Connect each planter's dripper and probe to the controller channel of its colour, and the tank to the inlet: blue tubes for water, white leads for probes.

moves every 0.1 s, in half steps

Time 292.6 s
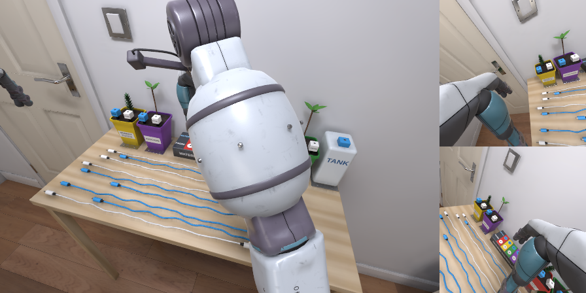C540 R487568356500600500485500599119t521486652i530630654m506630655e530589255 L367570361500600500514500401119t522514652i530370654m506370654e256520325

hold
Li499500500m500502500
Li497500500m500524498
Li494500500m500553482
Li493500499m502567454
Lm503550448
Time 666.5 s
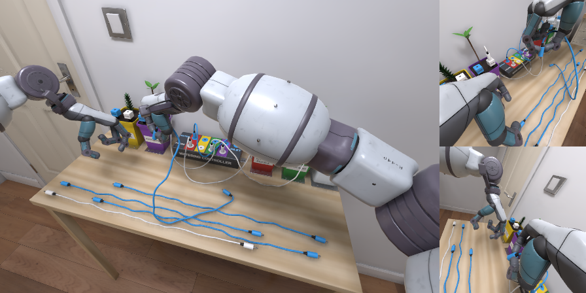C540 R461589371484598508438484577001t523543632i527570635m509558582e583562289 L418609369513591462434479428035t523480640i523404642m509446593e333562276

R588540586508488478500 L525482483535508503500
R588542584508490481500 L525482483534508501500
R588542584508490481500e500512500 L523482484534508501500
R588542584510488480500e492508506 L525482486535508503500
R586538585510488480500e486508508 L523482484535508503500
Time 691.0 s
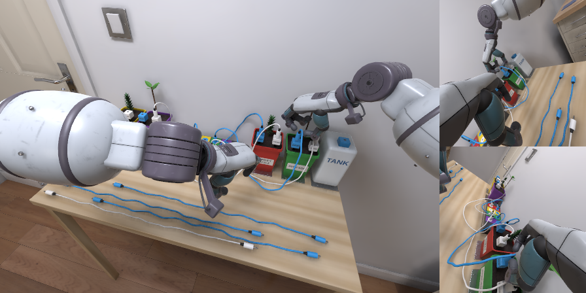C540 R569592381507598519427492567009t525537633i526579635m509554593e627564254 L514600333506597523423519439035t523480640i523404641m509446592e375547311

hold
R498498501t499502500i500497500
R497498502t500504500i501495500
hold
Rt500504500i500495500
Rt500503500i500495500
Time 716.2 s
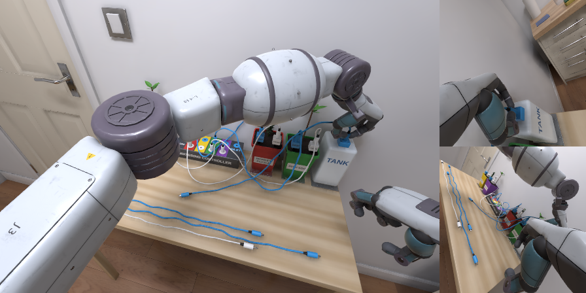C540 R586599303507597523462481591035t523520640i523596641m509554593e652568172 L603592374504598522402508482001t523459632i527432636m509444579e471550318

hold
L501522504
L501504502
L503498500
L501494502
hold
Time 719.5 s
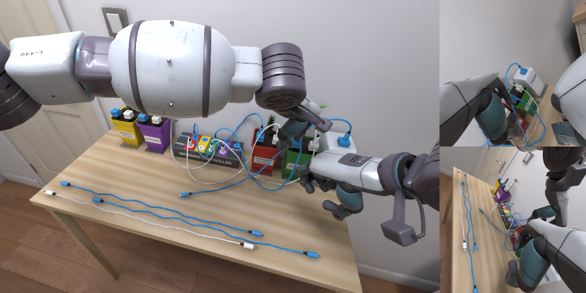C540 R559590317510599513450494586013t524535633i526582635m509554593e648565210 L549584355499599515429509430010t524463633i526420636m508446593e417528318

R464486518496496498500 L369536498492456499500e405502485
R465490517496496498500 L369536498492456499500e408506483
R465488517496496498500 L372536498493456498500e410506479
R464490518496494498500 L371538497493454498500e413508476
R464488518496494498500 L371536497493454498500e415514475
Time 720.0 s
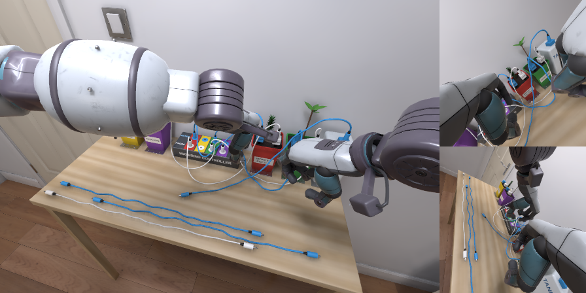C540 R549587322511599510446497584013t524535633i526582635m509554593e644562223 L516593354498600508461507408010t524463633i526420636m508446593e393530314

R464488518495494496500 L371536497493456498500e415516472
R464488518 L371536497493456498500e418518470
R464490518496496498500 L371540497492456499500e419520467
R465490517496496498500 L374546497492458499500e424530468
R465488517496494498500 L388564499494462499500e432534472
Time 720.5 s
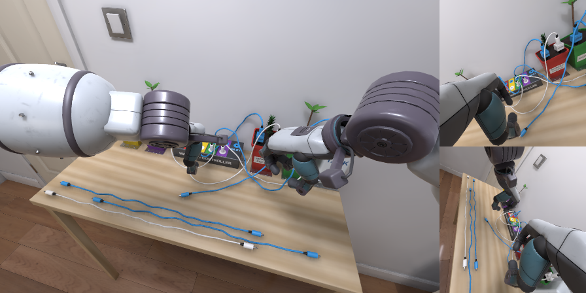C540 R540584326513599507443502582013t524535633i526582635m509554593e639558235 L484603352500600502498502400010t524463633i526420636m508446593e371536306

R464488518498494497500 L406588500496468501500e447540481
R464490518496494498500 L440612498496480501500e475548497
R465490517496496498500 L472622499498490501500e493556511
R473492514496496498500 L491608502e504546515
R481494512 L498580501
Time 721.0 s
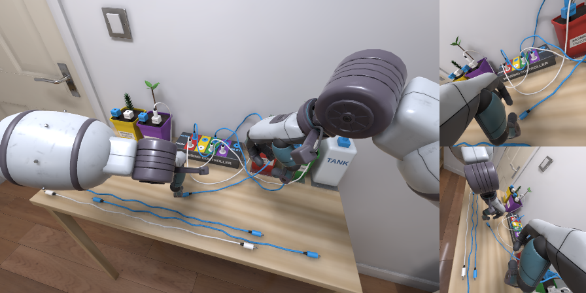C540 R532582330514599504439506579013t524535633i526582635m509554593e633555245 L473629352500600500510500401010t524463633i526420636m508446593e365548305

R489496506 L500540500
L502512499500500500500
R500498497 L502500499
hold
hold
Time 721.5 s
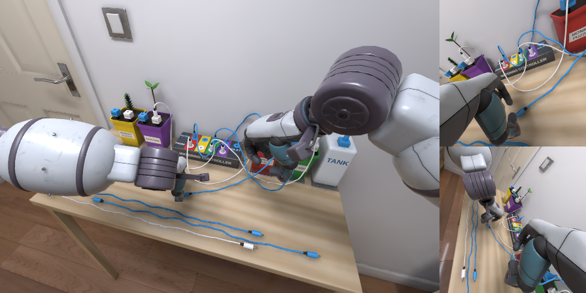C540 R531581330514599504439506579013t524535633i526582635m509554593e631555246 L474633352500600500510500401010t524463633i526420636m508446593e365550306

L498516501498496501500
L498532501498494501500
L500544503
L500540503500496500500
L500530500e508510507
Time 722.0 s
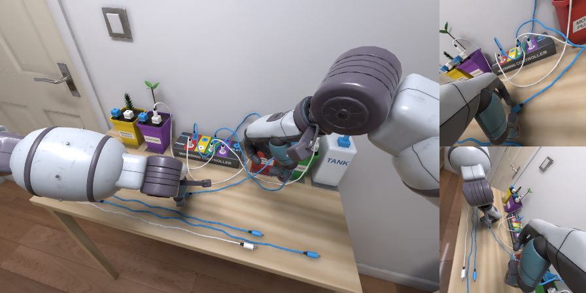C540 R531582330514599504439506579013t524535633i526582635m509554593e631555246 L474641353499600499514499401010t524463633i526420636m508446593e367554307

L500516500e508502504
L500508500
L500502500
hold
hold
hold
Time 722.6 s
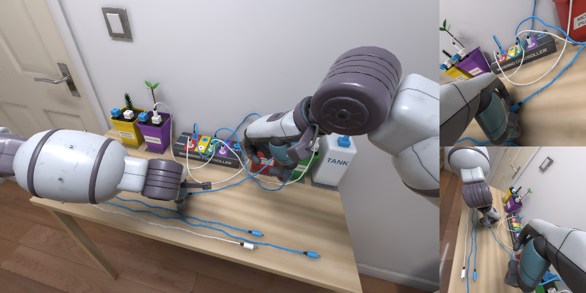C540 R531582330514599504439506579013t524535633i526582635m509554593e631555246 L473642352500600499514499401010t524463633i526420635m508446593e368554308

R492500503498500504500 Lt500498500i500504500
R483500508495500509500 Lt500496500i501505500
R474502512492498516500 Li501505500
R469504516492498519500 Lt500497500i501505500
R468506517492500522500 Lt500497500i500505500
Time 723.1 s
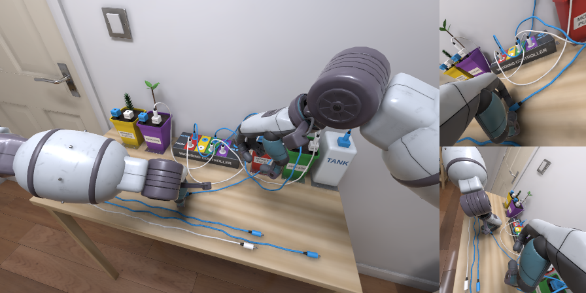C540 R525582333503600499438503578013t524535633i526582635m509554593e630557249 L473642352499600499514499401003t524459633i527426636m508446593e368554308

R468504517492500522500 Lt500497500i500505500
R468504515492500522500e493522513 Lt500499499i500502499
R468504515493498521500e493520513 Lt501493495i502508495m500500497
R467504516494498522500e491524515 Lt502487493i503513492m500501496
R467506516492500522500e489526516 L500496500t502485492i503514491
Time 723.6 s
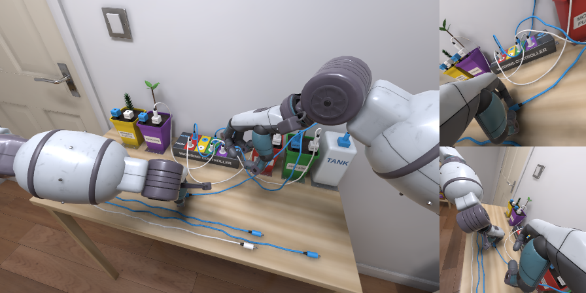C540 R516583336485599492437497578013t524535633i526582635m509554593e628563253 L473642352499600499514499401000t524457632i528430634m508446590e368555308

R467504516492500522500e491522512 L500468500499500498500t502484493i502515492m500500496
R467504516492500522500e491524512 L503442498496500495500m500500496
R467506513492500522500e488532517 L508430494487500480500m500500496
R468506515492500522500e488536517 L514438489475500464500m500500496
R467506516492498522500e488534514 L516452488467502457500
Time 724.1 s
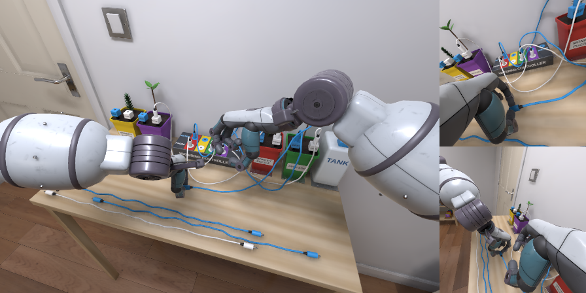C540 R507584340467593484438491578013t524535633i526582635m509554593e625570257 L476629350516598488513486402000t522456632i531430635m508446584e361552303

R465504517493498523500 L519462488467502455500t505486493m500500496
R467508516492500522500 L520472487466500453500
R467514516492500522500 L519478485466500453500m500499497
R465518514493500521500 L519478485466500453500e462528471
R464530513494500518500 L519480485466500453500
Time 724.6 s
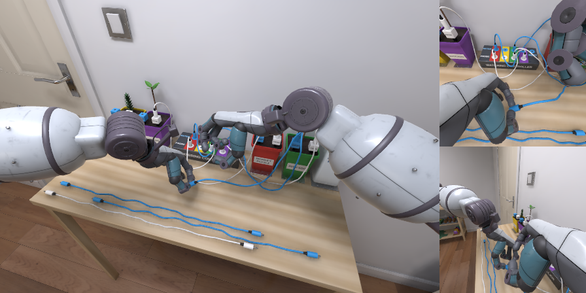C540 R498586343451584478440485578013t524535633i526582635m509554593e621579261 L483621345550578462501455410000t523456632i531430635m508445580e350558296

R471540508496500511500 L522478486466500453500t505485493m500499499
R478548504498500507500 L521482484466500453500
R486544501 L520482487470500458500
R488542501e500520497 L514486489475500464500
R488552504e497522500 L509492493486500478500
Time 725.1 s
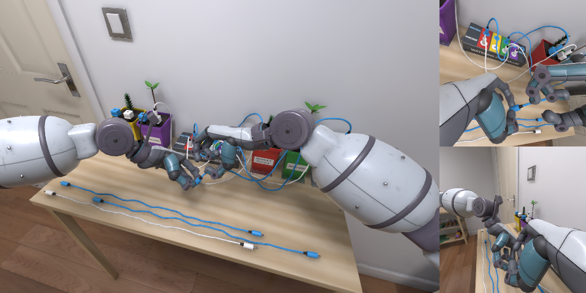C540 R493597344447582477440484579013t524535633i526582635m509554593e618587262 L489615341571545446482437424000t523456632i531430635m508444579e345567291

R487566510e491528505
R490566510e491532502 Le500494500
R495550509e493526501 L501502502499500498500
R498526504e497512500
hold
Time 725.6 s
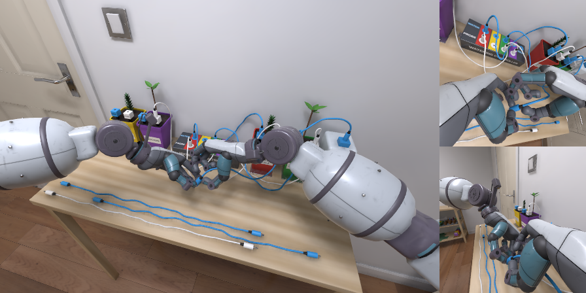C540 R491610346447582476440484579013t524535633i526582635m509554593e617593263 L489615341572543445481437425000t523456632i531430635m508444579e345567291

hold
Lt506485493i500515491
hold
R499504498505502496500t500503500i500497500 L500500500
R497508492514508489500t500505500i500495500 Li503514492
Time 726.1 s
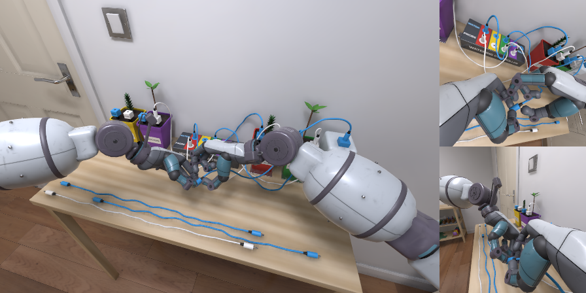C540 R491610346448583479441483579011t524536633i526581635m509554593e617593262 L489615341572543445481437425000t525456632i527430635m508444579e345567291

R495512486522512483500
R494510482526514482500i500495500
R493510488522510486500t500496500i501495500
R495508494511506491500t500496500i501495500
Ri501495500
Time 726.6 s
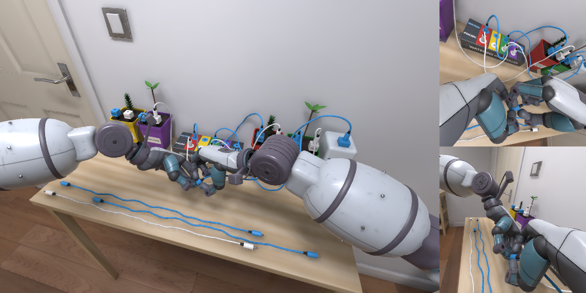C540 R490612344457590497446477581007t524536633i527573635m509555592e620587260 L489615341572543445480437425000t525456632i527430635m508444579e345567291

Ri500495500
Ri500495500
Ri499500500
Rt500507498i501495497m500500499
Rt501515495i502488493m500500497
Rt502522490i504481488m500500496
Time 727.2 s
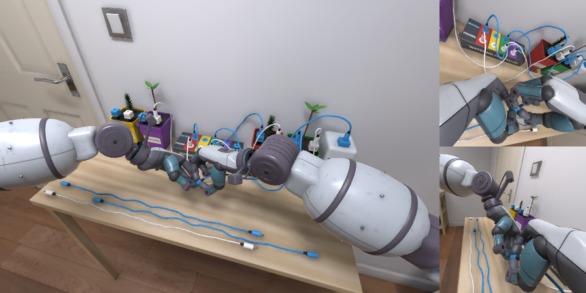C540 R490612345458590497445477581002t524539632i527569635m509555591e620587260 L489615341572543445480437425000t525456632i527430635m508444579e345567291

Rt503522489i505478486m500500496
Rm500500496
Rt503522490 Lt504489495i502511493
Rt503522489i505477485m500500496 Lt501496499i500504498
Rt503523489m500500496 L497500502t500501500i501500500
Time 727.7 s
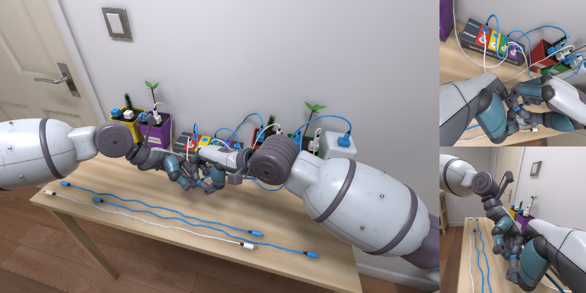C540 R490612345457590497446477581001t524540632i527568636m509556588e620587260 L489615341572543445480437425000t524457633i527430635m508444579e345567291

Li500499500
L497502500
Rt503524488i505476484m500500496 L494506499t501501499i500499499
L490512497t501503500i500497500
L479516499t500507500i499491500m500501504
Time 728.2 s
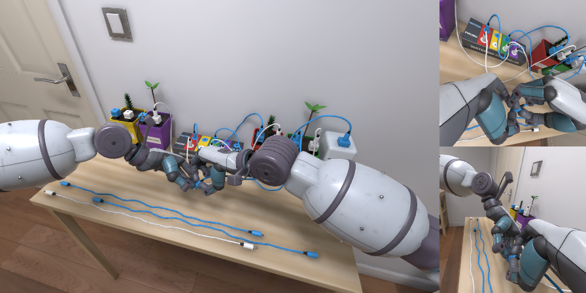C540 R490613344458590497445478581002t524540633i528567637m509557585e620587260 L488617341572543445481437425002t525459632i527428635m508444579e344568290

Rt503525487i505476482m500500496 L470520501t499509501i498490500m500501508
L462518507t499506501m500502509
L461514508t499501501m500500508
L473506508t500499500m500500506
Ri505475482m500499498 L490502503
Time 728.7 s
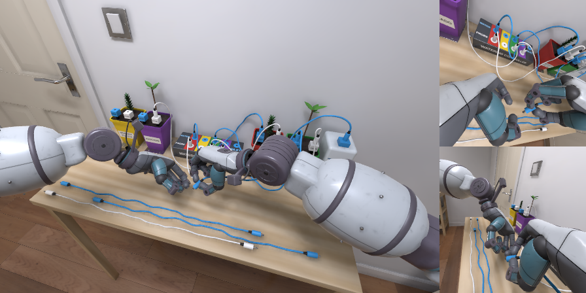C540 R490613344458590496445478581002t524540633i528567637m508558582e620587260 L479620342572543446481437425013t524465634i526418635m508446590e340570286

hold
Lm500500501
hold
Rt503526486m500499498
R506494511504500495500 L497496502505504504500t500504500i500497500
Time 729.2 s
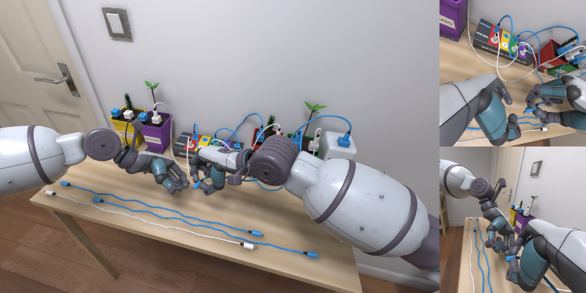C540 R490613344458590496445478581001t524540633i528567637m508557580e620587260 L479620342572543445481437425013t524466633i526418635m508446592e340570286

R517486532507500487500e493470513 L491488507516510508500t500507500i499493500
R530476555513500475500e486450524 L481480512527518512500t500510502i499490500
R539470576516502465500e477436533 L475472514538524516500t498511506i498489505
R545466587519502460500e468434537 L472470517545528518500t497507505i498492506e496474495
R548464592521502458500e465434537 L471468518548528519500t497504504
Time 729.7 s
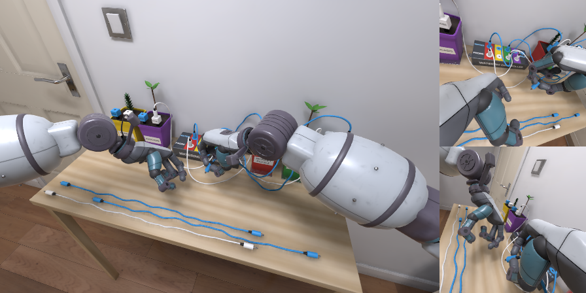C540 R499607359479597507441481579001t523540633i528567638m508556579e616576266 L474616345558564449473455415032t523478638i524405640m508446592e339566285

R547466590521500458500e463438537 L469470516545528518500t498502502
R547466590521502458500e462442532 L471472515545528518500
R548466592522502457500e457444533 L473470514546530520500t500501501
R548466592522502457500e456446532 L473470514546530520500t502501500
R547478593519502460500e453460534 L471474512546528520500
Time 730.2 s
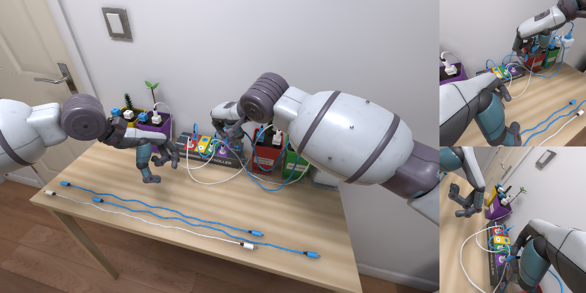C540 R512599383514596524437490577001t523541633i528567638m508556579e606562275 L466610350534589468456485412035t521480640i523404641m508446592e337562282

R543484598519502465500e453470531 L471472512545528518500
R538510595513500475500e457490529 L470476511545528518500
R529536586507500487500 L471472512545530518500
R519570564504500495500 L471476512546528520500
R510594533 L470476513546528520500
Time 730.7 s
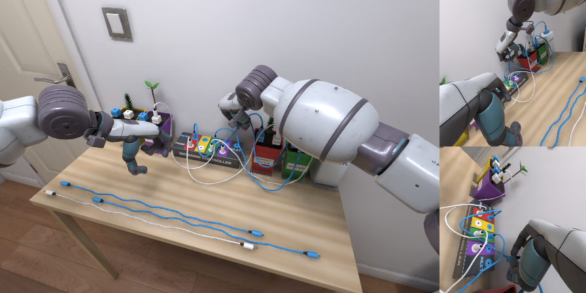C540 R522603405531590531436495577001t523541633i528567638m508556579e595561282 L457603354514599501435510425035t523481640i523404641m508446592e333561277

R503596513e498546504 L473480511541526516500
R502580509 L478482507533520513500
R502550509t504524488i505477483 L485490504519512508500
R501526504t504520490i504480486m500500499 L493496501508506504500
Rt503516493i503484489m500500497
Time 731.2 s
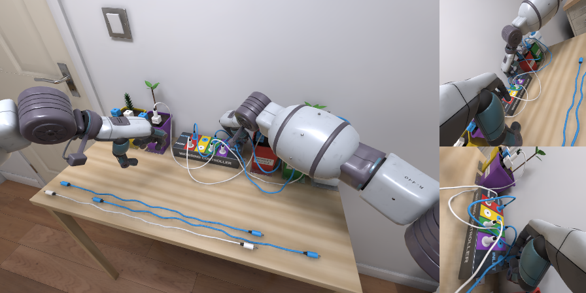C540 R522619408531589532436495577001t523541633i527567638m508556579e595570283 L452600357506597524423519439035t523481640i523404641m508446592e330562272

R500502500t503513494i503486491m500500498
L500500500
Rm500500501
hold
Rt502515494i503485490
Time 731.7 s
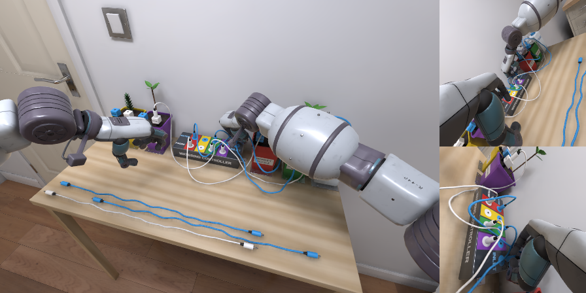C540 R522620408531589532436495577001t524540633i527567637m508556577e595570283 L452600357506597523423519439035t523481640i523404641m508446592e330562272

hold
Rt502516493
Ri502484489
hold
R500504500504500499500t503516493i502483489
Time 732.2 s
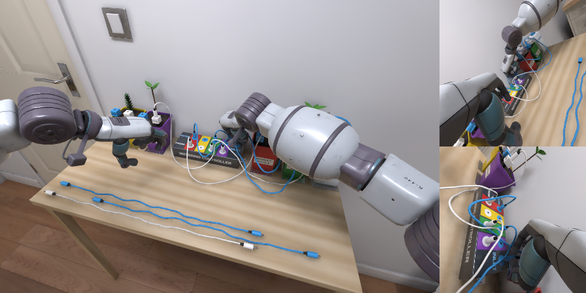C540 R522620408531589532436494577001t523541634i528567637m508557578e595570283 L452600357506597523423519439035t523481640i523404641m508446592e330562272

R500508500512500496500t503517492i503483488
R500510500512500496500i503482488
R500510500508500497500t503518492i504482488
R500510500t503519491i504481487
R500512500i504480486
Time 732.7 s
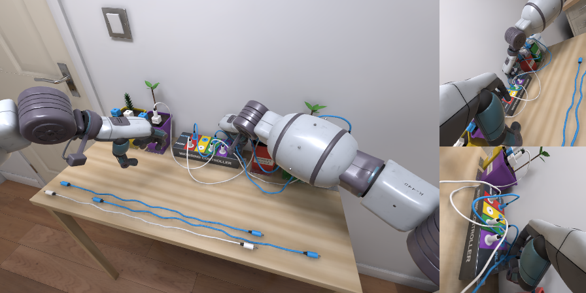C540 R523622408533586538436491576001t523541634i527567638m508557578e596572282 L452600357506597523423519439035t523481640i523404641m508446592e330562272

R500512500t503520490
R500510500
R500508500t504522489i505478485
Rt504524487i505476482
Rt505526486i506475481
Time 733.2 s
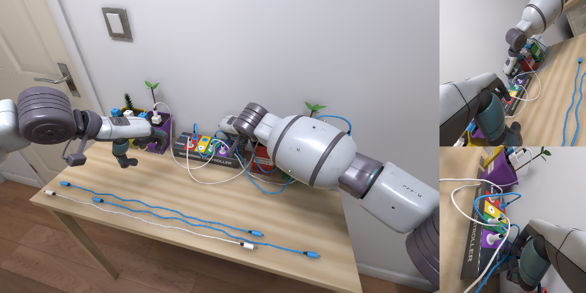C540 R523623408533586538436491576001t523541634i527567638m508557578e596573282 L452600357506597523423519439035t523481640i523404641m508446592e330562272

hold
hold
R500510500
R501514502
R501518502
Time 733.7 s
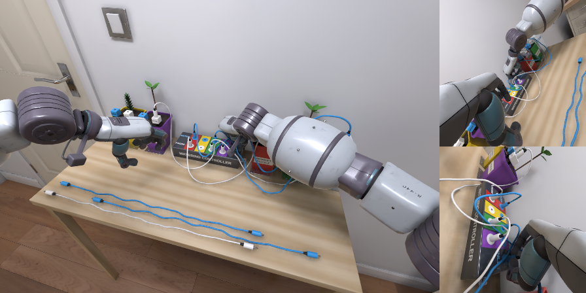C540 R523623408533586538436491576001t523541634i527567638m508557578e596573282 L452600357506597523423519439035t523481640i523404641m508446592e330562272

R501520502e500502500
R501520502
R501518502
hold
hold
R501526502
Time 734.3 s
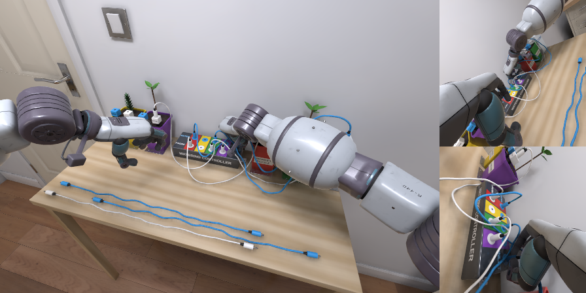C540 R523624408533586539436491576001t523541634i527567637m508557578e596573282 L452600357506597523423519439035t523481640i523404641m508446592e330562272

R502532503
R504536502
R504540502
R502544503
R504536505
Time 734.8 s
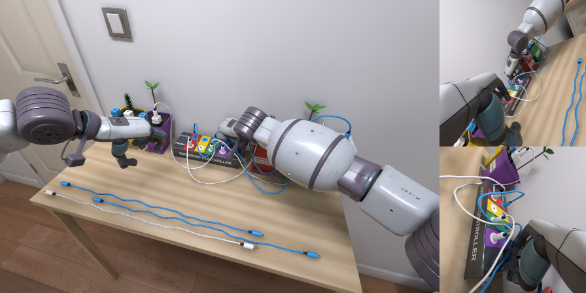C540 R523625408533586539436490576001t522541633i527567637m508557577e596574282 L452599357506597524423520439035t523481640i523404641m508446592e330562272

R504538505
hold
hold
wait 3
R502520503
R501506502
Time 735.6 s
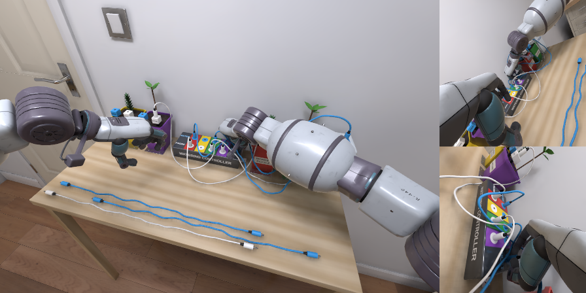C540 R523625408533586539436490576001t522541633i527568637m508557577e596574282 L452599356506597524423520439035t523481640i523404641m508446592e330562272

R500500500
R500496500
hold
hold
hold
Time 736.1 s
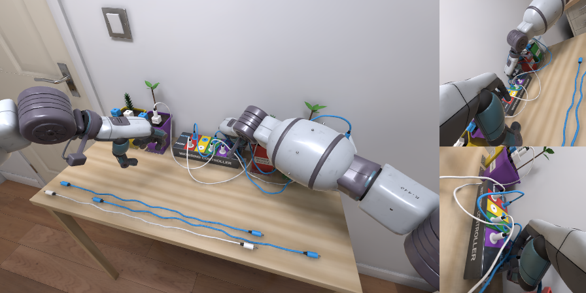C540 R523625408533586538436491576001t523541634i527567638m508557578e596574282 L452600357506597523423519439035t523481640i523404641m508446592e330562272

Rt505525486i506476482m500499501 L496500498497496500500t501498497i501502497
Rt504518491i504484488m500498504 L490498497496490501500t501494494i501505494
Rt502505497i500501495m500497509 L485494497493484501500t501491494i502508494
Rt502495500i499513498m500499513 L480492498491482502500t501489496i502510497
Rt501493500i498515498m500500512 L480494498490480500500t500491498i501510499
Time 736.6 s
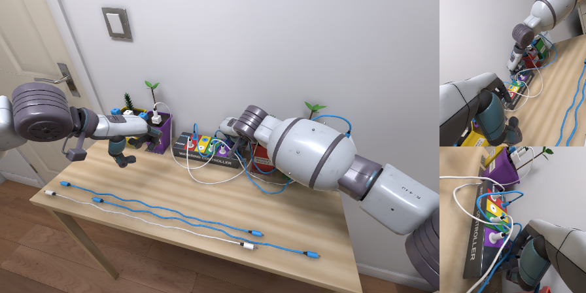C540 R523624408533586539436491576003t524540633i527574635m509554587e596574282 L449599356503598519430515430020t524470634i525414635m508446592e329562271

R496496498t500492500i498515500m500501510 L480494498488480501500i500505500
R489478489t500496500i499510499m500501508e503480498 L479496499490480503500t500497500i500505500
R479450473t500499500i499506500e504464499 L479496499490482503500t501500500
R476416453m500501504e517450489 L479494496488480501500t501500500e498486501
R476394433498500501500i500501501m500500499e527442479 L478492494488480501500t500498500i500501500
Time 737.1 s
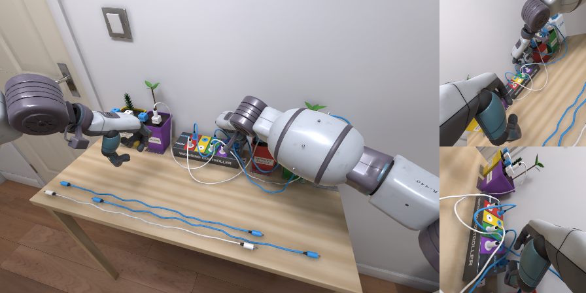C540 R519612401533586539436491576016t524534633i525587635m509555596e598568281 L443597355500600509444507418013t524466633i526420635m508446592e329560271

R479390415499506508500i500498500m500500497e536446472 L479490496491480502500t500500499i500502500
R478406403496512518500i501496500e541462468 L479494496490480503500t500496498i501506498m500500498
R466432395495520529500i500496500e541484468 L480496498490480503500t500498500i500501500m500500501
R454444389495526539500e538498471 L480494500490482503500t500497500i500502499m500499500
R445454383494530545500i500498500e533508474 L479494499488482501500t500500501i500497501m500500502
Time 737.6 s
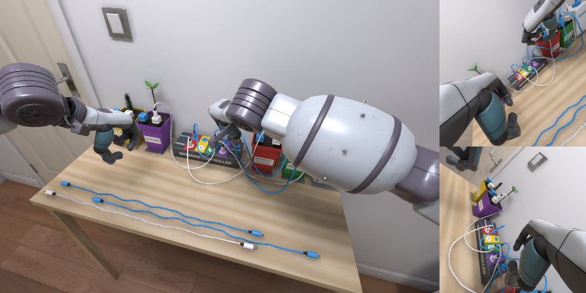C540 R510592376518592534451478585014t524534633i526583635m509555593e608560273 L438596354497600500458499409008t524463633i526423635m508446592e330558271

R443456382493530546500e527512479 L476494496488480501500
R442456383493530546500e516506485 L479492496490480503500i500498501
R444460386493530546500e514512489 L479496496490480503500
R455466406494524538500e508510494 L483494498491484502500
R466480430495518526500e500506500 L487498500494488502500
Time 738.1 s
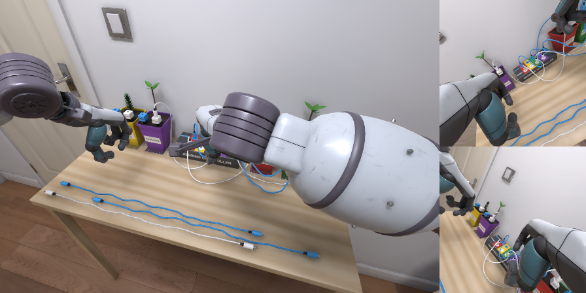C540 R496583349490595529482470594013t524534633i526582635m509555593e613563269 L433594353497600491473490404010t524463633i526421636m508446593e330557272

R481488462497510515500
L497502500
L499502498500500500500
hold
hold
B500501500
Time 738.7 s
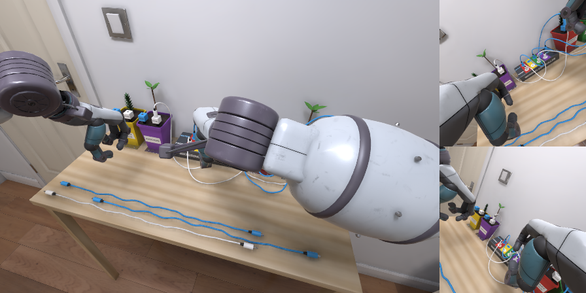C540 R494582346486595528486470594013t524534633i526582635m509555593e613563269 L432594353497599490475490404010t524463633i526421636m508446593e330557272

R500500500 B500504500
B499509500
B499514500
R496500501 B498519500
B498523500
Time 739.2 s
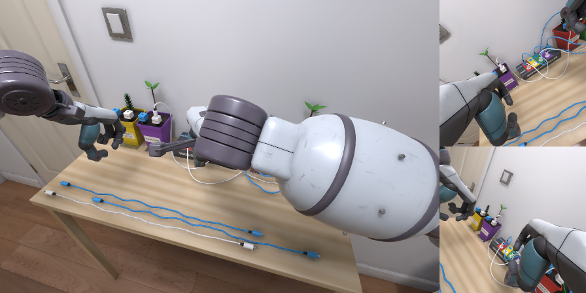C540 R489582346486595528486470594013t524534633i526582635m509555593e608563270 L427594354497599490475490404010t524463633i526421636m508446593e325557273

B497527500
B497531500
B497534500
B497536500
B497538500
